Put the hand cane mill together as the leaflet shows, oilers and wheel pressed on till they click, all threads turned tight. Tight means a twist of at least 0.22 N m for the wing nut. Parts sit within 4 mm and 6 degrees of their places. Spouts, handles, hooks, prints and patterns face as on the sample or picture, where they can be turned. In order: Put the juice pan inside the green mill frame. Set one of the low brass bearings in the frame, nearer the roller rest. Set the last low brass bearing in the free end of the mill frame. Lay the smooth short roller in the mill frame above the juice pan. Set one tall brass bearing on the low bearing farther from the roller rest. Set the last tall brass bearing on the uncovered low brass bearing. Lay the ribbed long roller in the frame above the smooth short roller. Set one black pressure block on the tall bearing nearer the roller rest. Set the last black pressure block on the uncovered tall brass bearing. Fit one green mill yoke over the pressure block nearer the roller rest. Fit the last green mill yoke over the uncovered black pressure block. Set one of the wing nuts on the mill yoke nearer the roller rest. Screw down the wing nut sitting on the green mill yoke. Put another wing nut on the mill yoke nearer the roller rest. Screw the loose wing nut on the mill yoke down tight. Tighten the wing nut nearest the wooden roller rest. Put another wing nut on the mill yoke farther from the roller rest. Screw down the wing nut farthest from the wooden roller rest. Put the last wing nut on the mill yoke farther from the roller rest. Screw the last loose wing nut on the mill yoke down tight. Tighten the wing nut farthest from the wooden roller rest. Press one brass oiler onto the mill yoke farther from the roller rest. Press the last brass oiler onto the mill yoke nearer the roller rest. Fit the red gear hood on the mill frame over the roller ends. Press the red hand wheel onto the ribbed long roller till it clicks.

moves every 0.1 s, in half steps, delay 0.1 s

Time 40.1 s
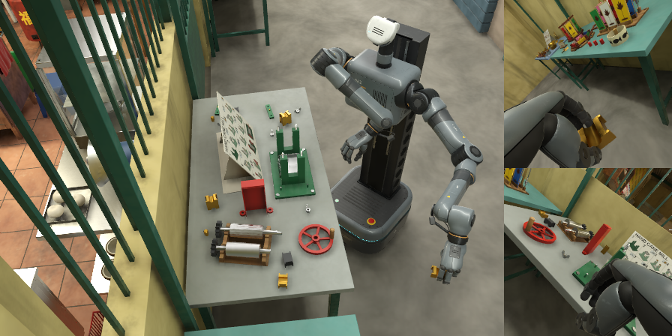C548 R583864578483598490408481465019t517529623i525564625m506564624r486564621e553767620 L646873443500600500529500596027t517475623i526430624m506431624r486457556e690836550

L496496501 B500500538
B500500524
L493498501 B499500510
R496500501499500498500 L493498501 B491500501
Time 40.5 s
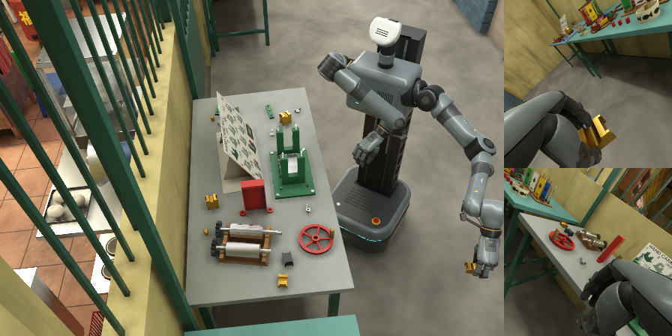C548 R591864574484598489412481456019t517529623i525564625m506564624r486564621e557767614 L668873446500600500519500598027t517475623i526430624m506431624r486457556e698837555

B477500498
L502492506 B462500499
R507494512 B453500501
B453500501
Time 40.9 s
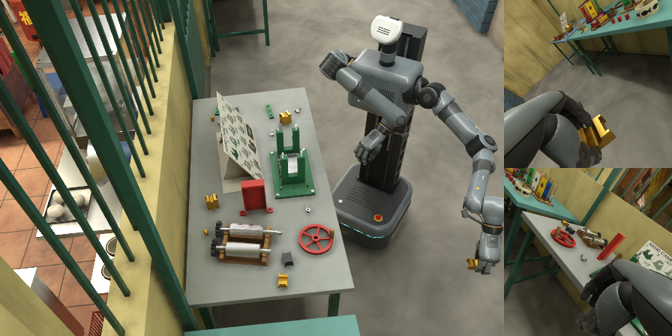C548 R597865583485598489412482456019t517529623i525564625m506564624r486564621e564767627 L673873455500600501519499598027t517475623i526430624m506431624r486457556e706837566

B462500501
B477500501
B493500497
B501500484
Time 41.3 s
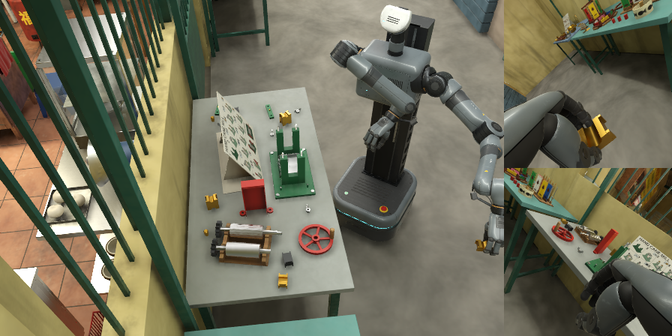C548 R607864596485598488412481456019t517529623i525564625m506564624r486564621e571767636 L683872468500600500519501598027t517475623i526430624m506431624r486457556e713837576

B502500465
R497500503 L494496502 B500500447
L492490506 B500500438
R497498505 B500500436
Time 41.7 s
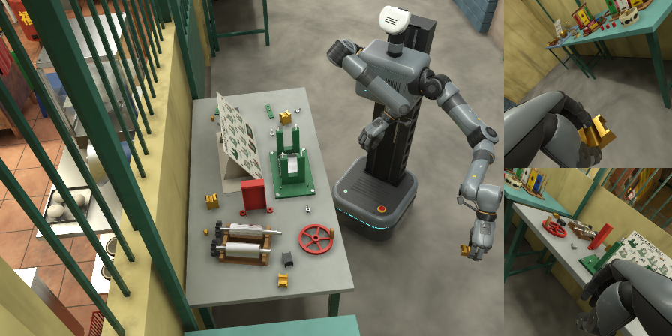C548 R598864598484598490409481464019t517529623i525564625m506564624r486564621e567767642 L663873463500600500527500596027t517475623i526430624m506431624r486457556e703837570

L497498500 B500500441
B500500452
L504498499 B500500470
B500500488
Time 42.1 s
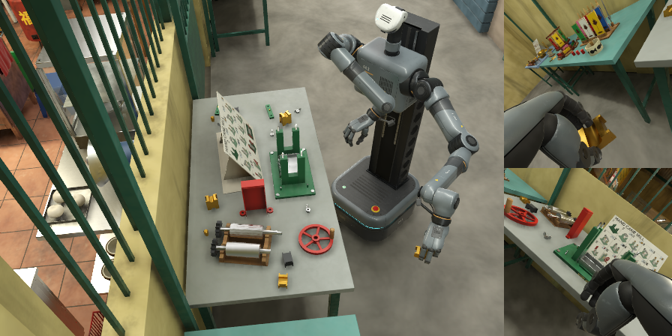C548 R583864608482598493403481482019t517529623i525564625m506564624r486564621e560767657 L620873464500600500545500589027t518475623i526430624m506431624r486457556e679837560

L508494501
R504498499
hold
L498498501
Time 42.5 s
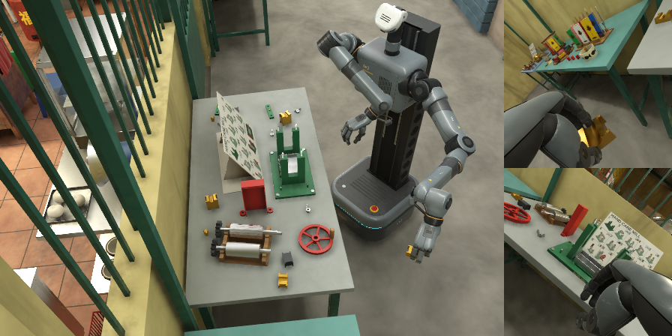C548 R583864609482598493403481483019t517529623i525564625m506564624r486564621e561767657 L619872464500600500546500589027t518475623i526430624m506431624r486457556e680837560

hold
hold
hold
R496502511499504498500 L500490513t503469489
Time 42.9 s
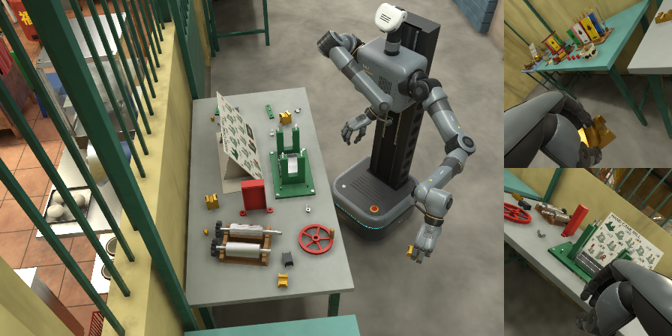C548 R583864609482598493403481483019t517529623i525564625m506564624r486564621e561767657 L619872464500600500546500589027t518475623i526430624m506431624r486457556e680837560

R492504525500510497500 L503482529
R484504544501518494500 L502468550
R478506559501524492500 L499456568
R474506573501528489500 L493446580
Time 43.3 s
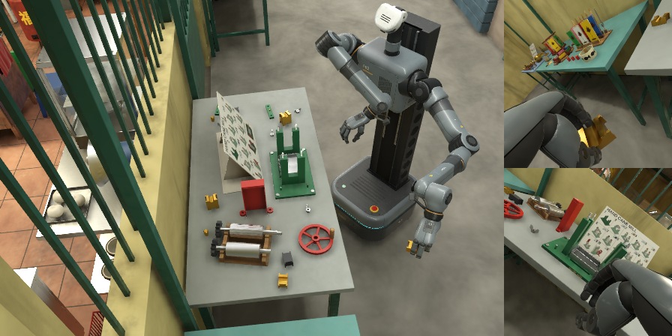C548 R580865615485599495402484492019t517529623i525564625m506564624r486564621e556767660 L620868471500600500546500589027t517475623i526430624m506431624r486457556e688836563

R471504581503532487500 L487442588
R469498582503534487500 L478438590502496499500
R469494582503534487500 L471438588502494499500
R471494575501532489500 L466436585501492502500
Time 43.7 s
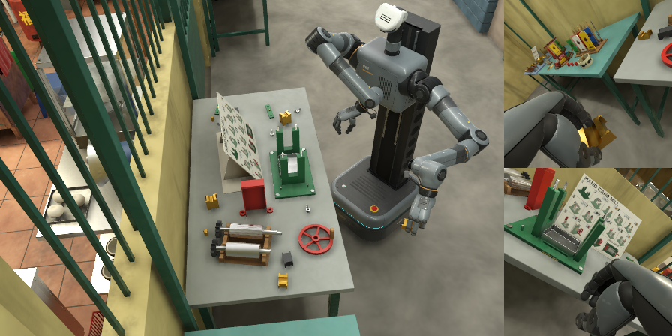C548 R575865630492600498401492513019t517529623i525564625m506564624r486564621e548767667 L617857487500600499545501590027t517475623i526430624m506431624r486457556e695835565

R474494563502526490500 L459436583501490502500
R481496546502520493500 L454440579503490500500
R488498530502512496500e489494527 L450440577501490502500
R493498514502506499500 L448442576501492504500e472474479
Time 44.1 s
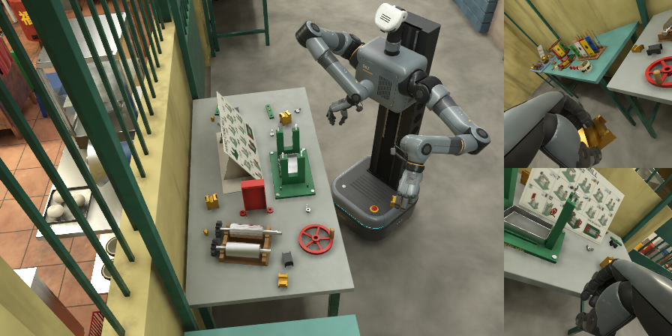C548 R570864645500600499406500534019t517529623i525564625m506564624r486564621e539766681 L607843507500600500538501593027t517475623i526430624m506431624r486457556e692831563

R498498504 L446444576499494508500
L441446574499496511500
L439448571500498513500
L435450569501500514500
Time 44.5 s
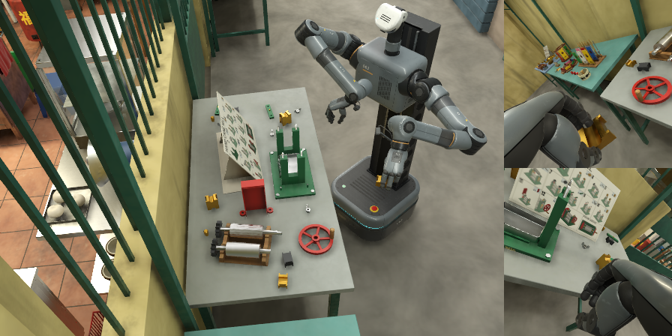C548 R569864646500600500406500535019t517529623i525564625m506564624r486564621e539765681 L595831523493600498533504594027t517475623i526430624m506431624r486457556e685827559

L429452568501502514500e444484479
L426456568503502513500e447466479
L425460566504500515500e441464481
L424464565507500515500e440466484
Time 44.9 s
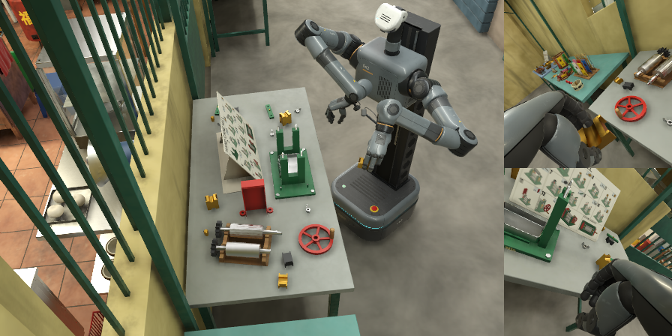C548 R569864646500600500406500535019t517529623i525564625m506564624r486564621e539765681 L578821538483599499533506594027t517475623i526430624m506431624r486457556e672821554

L423470563509502514500e433474488
L419474561507500512500e426474491
L414480560509500511500e419476496
L413486558510498510500e412486503
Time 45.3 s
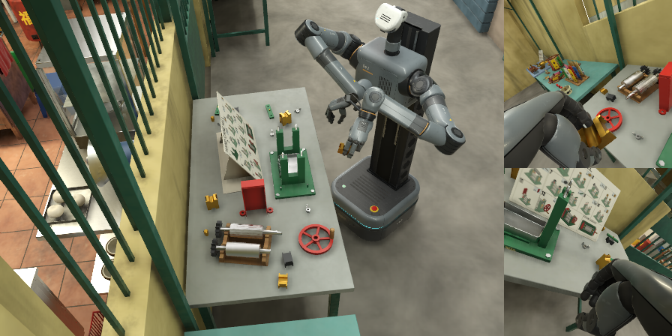C548 R569864646500600500406500535019t517529623i525564625m506564624r486564621e539765681 L563816550475597504533505594027t517475623i526430624m506431624r486457556e660816552

L413494558511498507500e410494509
L413504555509496505500e415478513
L415510551508492501500e421472518
L421520546505486493500e417468524
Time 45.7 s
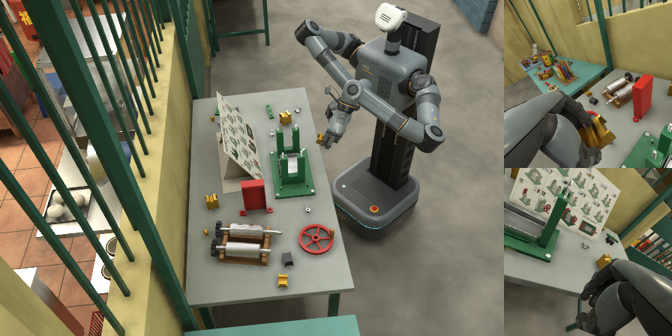C548 R569864646500600500406500535019t517529623i525564625m506564624r486564621e539765681 L543815563471595510530499595027t517475623i526430624m506431624r486457556e641813554

L425526541503482487500e420452532
Re497502503 L434532533500478482500e421444539
L440536528497476477500e423444548
L448540525494476477500e420446557
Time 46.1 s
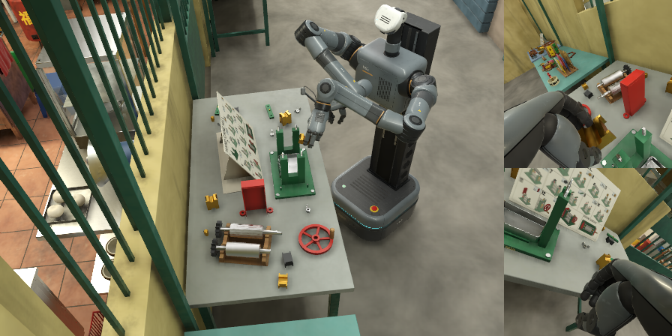C548 R569864646500600500406500535019t517529623i525564625m506564624r486564621e539766681 L527821572479597509517494598027t517475623i526430624m506431624r486457556e623803561

L455546521494474477500e425462564
L464542516495478481500e442472558
L473538512494484487500e457480548
L485528507495492491500e473488533
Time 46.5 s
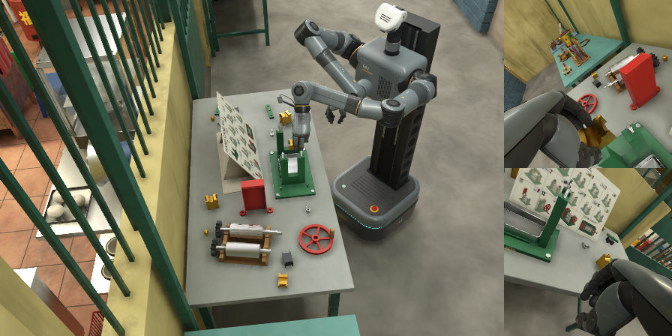C548 R569864646500600500406500535019t517529623i525564625m506564624r486564621e539766681 L517832577497600502497498600027t517475623i526430624m506431624r486457556e605793576

L494516502497496497500e487492516
L500506500
hold
hold
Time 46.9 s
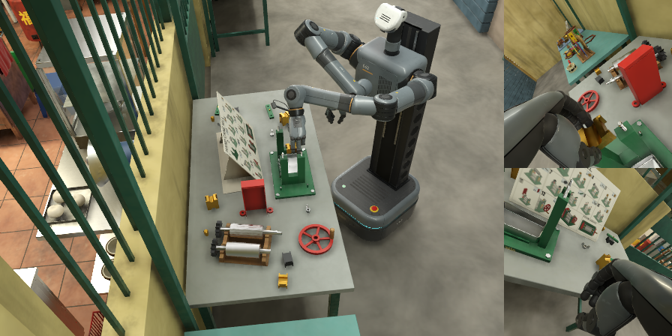C548 R569864646500600500406500535019t517529623i525564625m506564624r486564621e539765681 L516836577500600500494500600027t517475623i526430624m506431624r486457556e603792578

hold
L500498503
hold
L500500500
L500504497498502501500
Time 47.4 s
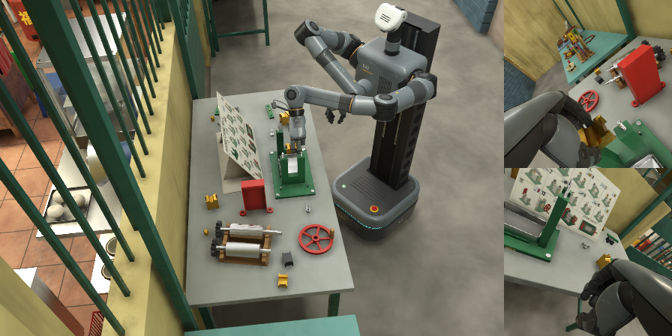C548 R569864646500600500406500535019t517529623i525564625m506564624r486564621e539765681 L516836577500600500494500600027t517475623i526430624m506431624r486457556e603793578

L499514496497504503500
L499526496497504503500
L500534497
L500532497
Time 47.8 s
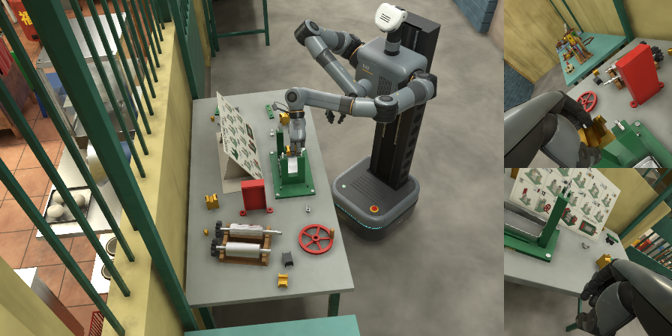C548 R569864646500600500406500535019t517529623i525564625m506564624r486564621e539765681 L515840576498600498496502600027t517475623i526430624m506431624r486457556e604795577

L500524500
L501512502
L501504502
hold
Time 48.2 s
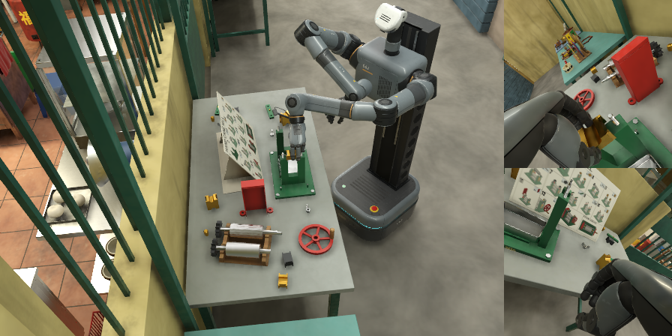C548 R569864646500600500406500535019t517529623i525564625m506564624r486564621e539765681 L515845576498600498496502600027t517475623i526430624m506431624r486457556e604797577

hold
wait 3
L503498500
hold
hold
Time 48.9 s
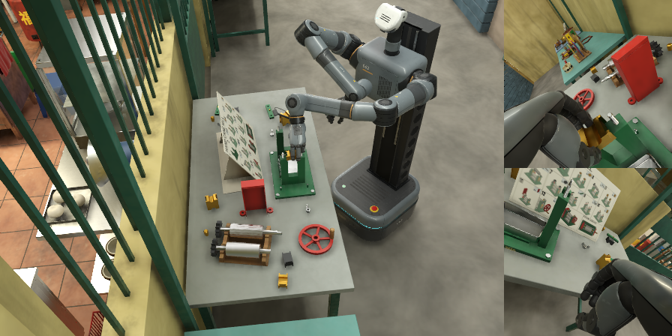C548 R569864646500600500406500535019t517529623i525564625m506564624r486564621e539765681 L515845576498600498496502600027t517475623i526430624m506431624r486457556e604797577

hold
L500500500500500503500t504474492i499515496m500514495
L503506500499500506500t504477493i499513496m500512495
L506510501500500513500t503479495i499512497m500511496
L508512501499500521500t502481495i499511497m500510496e530504470
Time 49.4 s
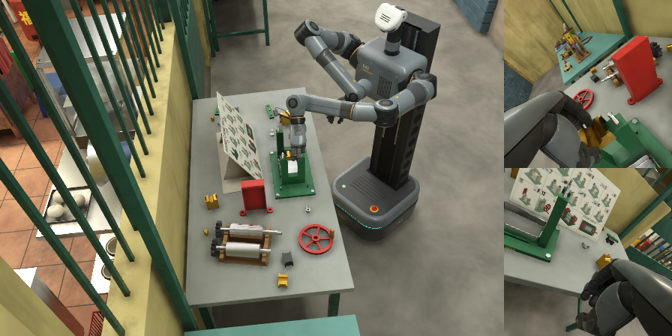C548 R569864646500600500406500535019t517529623i525564625m506564624r486564621e539765681 L515847576495600498496502600028t518475623i526430624m506431624r486457556e606798574

L511510501498500530500t502482496m500509497e538506464
L513512503498500535500i499510498e545508460
L513512503498500538500t501483496e548514461
L514514501498500538500i499509498m500508498
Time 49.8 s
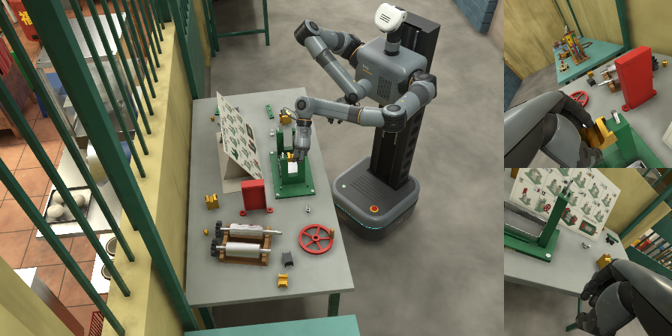C548 R569864646500600500406500535019t517529623i525564625m506564624r486564621e539766681 L516849576476597497496502600028t518476624i526431624m506431624r486457556e612799568

L514514501498500538500
L514516501498500538500t501484496
L511520501498500538500
L511524501499500537500
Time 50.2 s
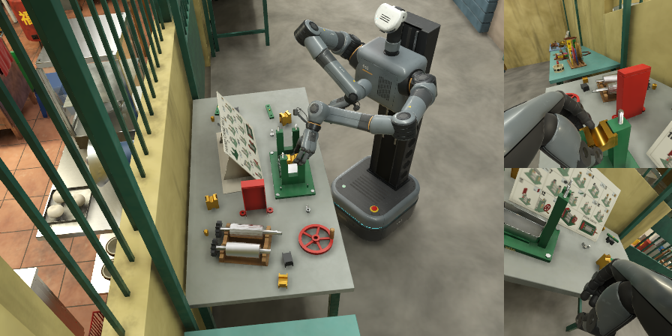C548 R569864646500600500406500535019t517529623i525564625m506564624r486564621e539766681 L517852576446584495496503600028t518476624i526431625m506431624r486457556e623806561

L511530501500500531500
L508540501500498526500e524560491
L507552502500498518500e519580498
L506560501e512582505
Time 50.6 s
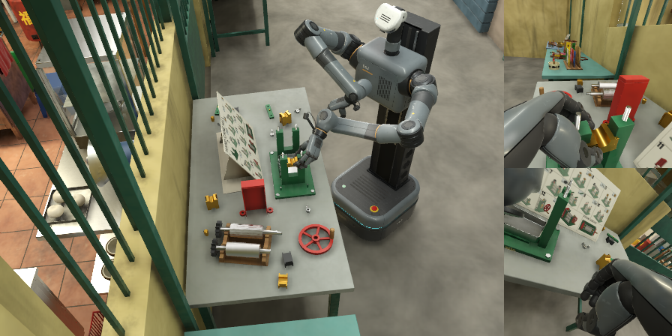C548 R569864646500600500406500535019t517529623i525564625m506564624r486564621e539766681 L517858576429570494495503600028t518476624i526431625m506431624r486457556e628818559

L506560501500500503500t500485496e510574510
L506554501e509560511
L506544501e506546511
L506530501e506534508
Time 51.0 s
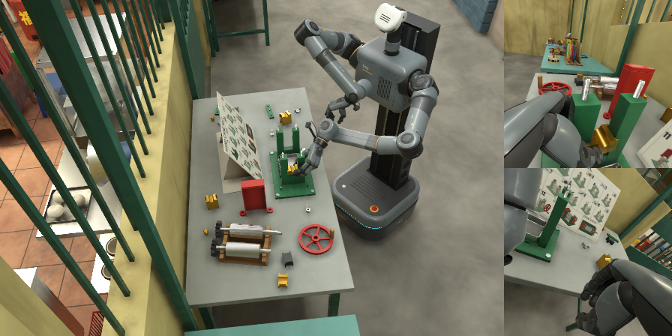C548 R569864646500600500406500535019t517529623i525564625m506564624r486564621e539765681 L517870576427568494495503600028t518476624i526431625m506431624r486457556e629831561

L506518501e506530508
L506510501e507522505
hold
hold
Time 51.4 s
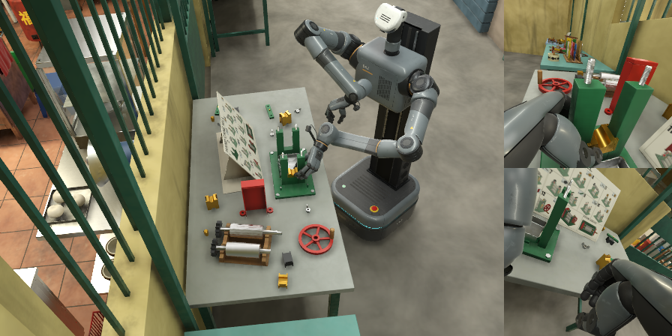C548 R569864646500600500406500535019t517529623i525564625m506564624r486564621e539766681 L518873576427568494495503600028t518476624i526431625m506431624r486457556e630835562

hold
L503504500501498492500t499485496i500508498e495504504
L503502500500500484500t499489497i500506498m500506498
L503504500500500487500t500496499i500502499m500502499e495504504
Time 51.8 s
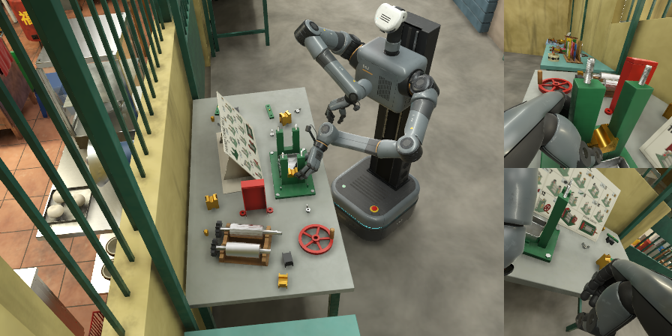C548 R569864646500600500406500535019t517529623i525564625m506564624r486564621e539766681 L517873576428569494495503600028t518476624i526431625m506431624r486457556e630835562

Lt501500500i500499500m500499500
Lt500501500i500499500m500499500
Lt500501500i500498500m500498500
Lt500502500i500498500m500498500
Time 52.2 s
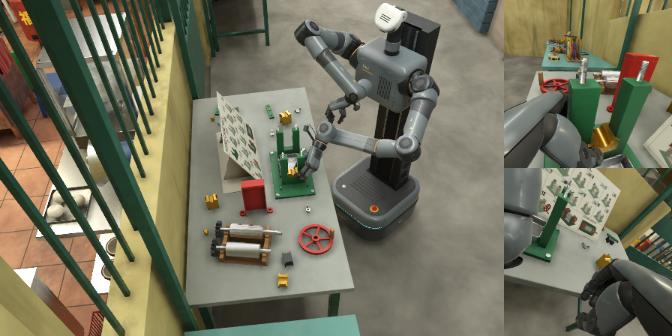C548 R569864646500600500406500535019t517529623i525564625m506564624r486564621e539766681 L518873576432573494495503600032t518478624i526429624m506430624r486457556e629835563

L500500500t500505500i500495500m500495500r500501502
Lt499509499i501492500m500491500r500501505
Lt499507500m500493500r500501505
Lr500501505
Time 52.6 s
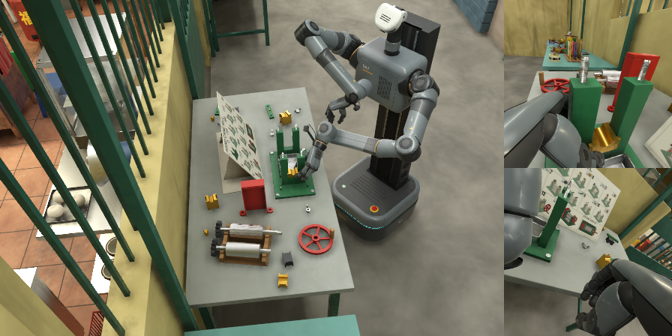C548 R569864646500600500406500535019t517529623i525564625m506564624r486564621e539766681 L518873576432573494495503600046t518485623i526422624m506422624r487458560e629835563

Lr500501505
Lr500501504
L501498502r500501503
L508496501
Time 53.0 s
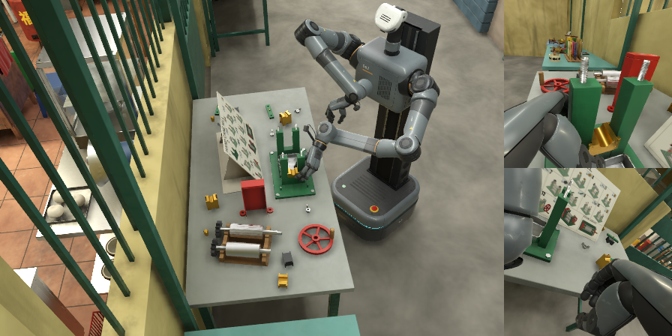C548 R569864646500600500406500535019t517529623i525564625m506564624r486564621e539766681 L518873576432573494495503600050t517487624i527420624m506420624r487459565e629835563

L516492500
L530484502
L541478503
L551476492
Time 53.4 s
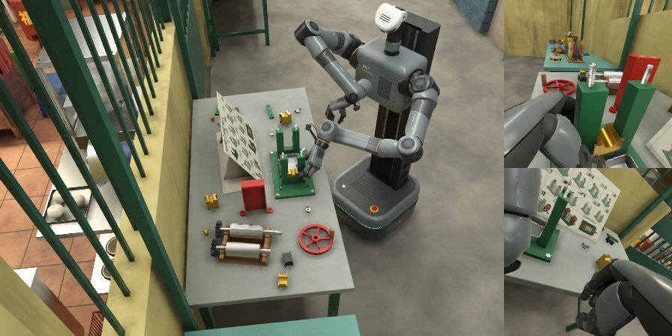C548 R569864646500600500406500535019t517529623i525564625m506564624r486564621e539766681 L523871576432573494495503600050t517487624i527420624m506420624r487460566e634835560

L556474483
L557478466e561476476
L555482447502498499500e566468477
L554482433503494495500e569466480
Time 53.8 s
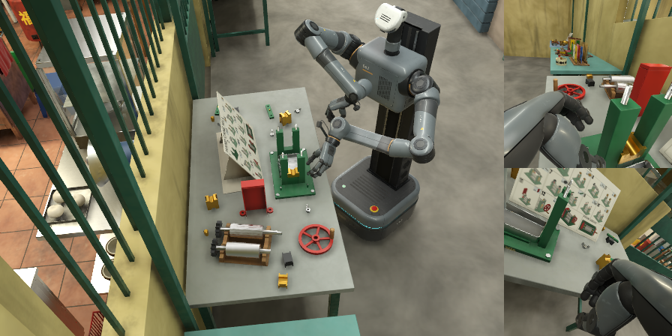C548 R569864646500600500406500535019t517529623i525564625m506564624r486564621e539765681 L535866571432573494495503600050t517487624i527420624m506420624r487460566e647830555

L554480424505490491500e563464485
L554474427507484486500e550460488
L551468435510480484500e532458492
L547456446510476481500
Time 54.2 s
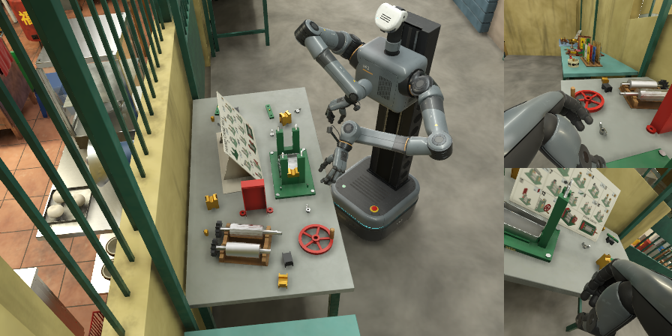C548 R569864646500600500406500535019t517529623i525564625m506564624r486564621e539766681 L547861555438578492486499599050t517487624i527420624m506420624r487460566e658822553

L547448454511474478500
L546440462512474477500
L542434466512474477500
L536430468512472477500
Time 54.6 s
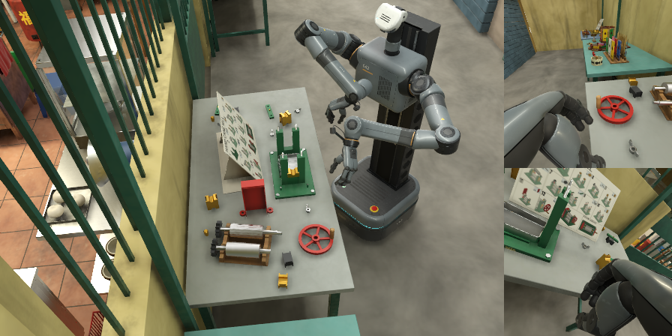C548 R569864646500600500406500535019t517529623i525564625m506564624r486564621e539765681 L556851546451586489469495595050t517487624i527420624m506420624r487460566e659815552

Re500502500 L530426467512472477500e472460500
L525426467512474477500e468440503
L521428462512474477500e471428506
L518436459511476478500e472424510
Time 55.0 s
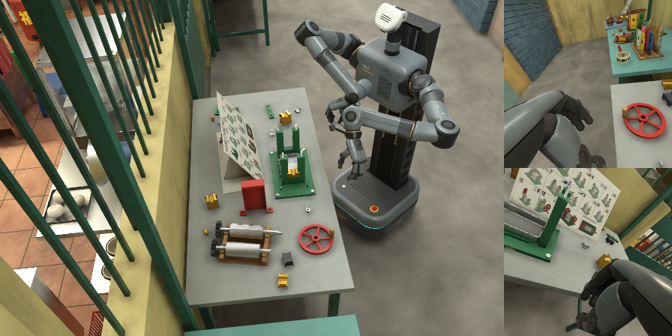C548 R569864646500600500406500535019t517529623i525564625m506564624r486564621e539766681 L564836539468594490450493586050t517487624i527420624m506420624r487460566e655806552

L515446459509478482500e476424515
L510460468507484486500e483440514
L506474479504490492500e489458512
L502488490
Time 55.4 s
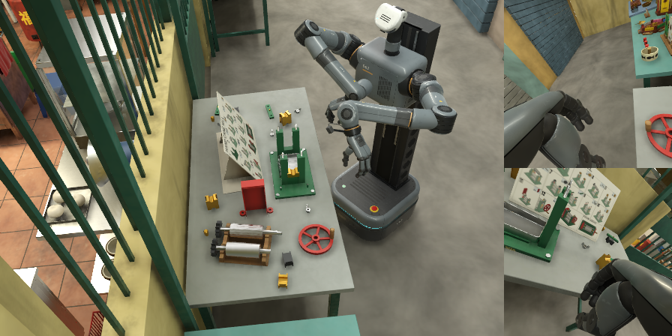C548 R569864646500600500406500535019t517529623i525564625m506564624r486564621e539766681 L568824530484598493435495576050t517487624i527420624m506420624r487460566e649789555

hold
L500500500500500500500
L500500500
R500498500
R501490502e501488502 L498490501e497490500
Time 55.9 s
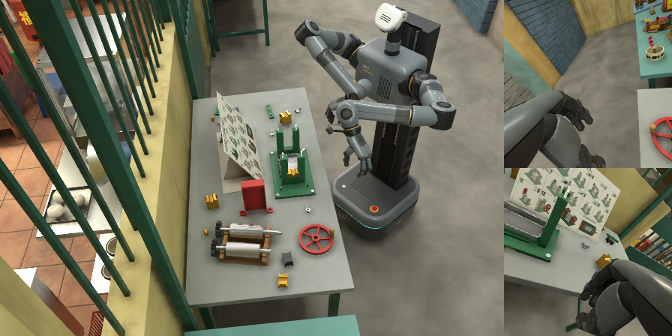C548 R569864646500600500406500535019t517529623i525564625m506564624r486564621e539766681 L568823529485599493434495575050t517487624i527420624m506420624r487460566e649788555

R501474502e500472500 L498474501e497474500
R500458500e498460501 L501458502e500460500
R500450500e499454506 L501450502e498456501
R500454500e499456506 L500452500e498458501
